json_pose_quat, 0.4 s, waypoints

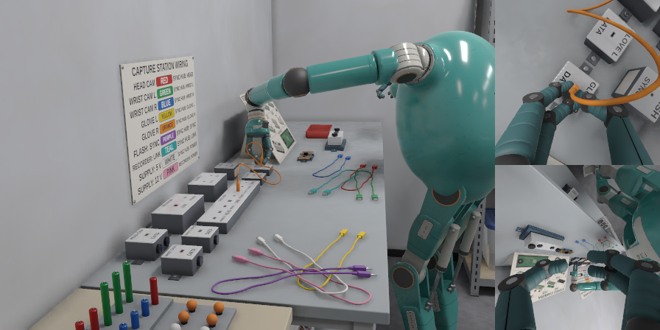R 415 -309 1003, -12 74 -67, -97 7 25, 25, tips 0 -22 129, 12 20 130, -12 21 130. L 474 429 847, -29 24 -92, 40 91 11, 0, tips 0 1 141, 12 -13 148, -12 6 142. Base. Camera -809 1710 1275, 70 -67 -24, -70 -72 -3
{"right": {"position": [0.415, -0.309, 1.003], "rotation": [0.209, -0.586, 0.700, 0.351], "gripper": 0.025, "thumb": [0.000, -0.022, 0.129], "index": [0.012, 0.020, 0.130], "middle": [-0.012, 0.021, 0.130]}, "left": {"position": [0.474, 0.429, 0.847], "rotation": [0.171, -0.193, -0.962, -0.092], "gripper": 0.000, "thumb": [0.000, 0.001, 0.141], "index": [0.012, -0.013, 0.148], "middle": [-0.012, 0.006, 0.142]}, "base": [0.000, 0.000, 0.000]}

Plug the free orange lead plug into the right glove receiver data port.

{"right": {"position": [0.415, -0.309, 1.002], "rotation": [0.208, -0.586, 0.700, 0.351], "thumb": [0.000, -0.023, 0.129]}, "left": {"position": [0.475, 0.435, 0.836], "rotation": [0.170, -0.194, -0.961, -0.096], "gripper": 0.001, "thumb": [0.000, -0.021, 0.127], "index": [0.012, 0.022, 0.128], "middle": [-0.012, 0.023, 0.131]}, "base": [0.000, 0.000, -0.001]}
